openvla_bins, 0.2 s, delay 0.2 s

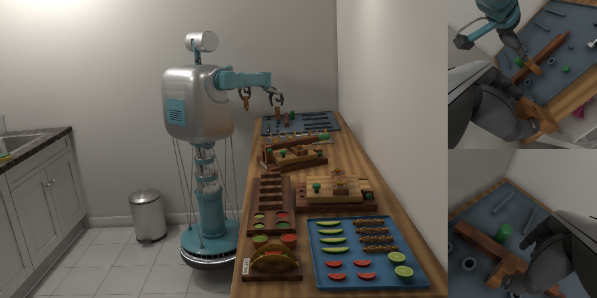R 361 -307 2732, 13 87 47, 99 -6 -15, 31, tips 15 15 124, 15 79 126, 6 44 75. L 150 -357 2780, 11 94 31, -99 7 15, 17, tips 15 -25 124, 15 -68 125, 7 -45 63. Base. Camera 734, -11 -94 -31

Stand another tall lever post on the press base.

129 139 132 127 129 127 82 128 128 128 128 128 128 128 128 128 128 128 128 128 128 128 3 128 128 128 128 128 128 128 128 128 128 128 128
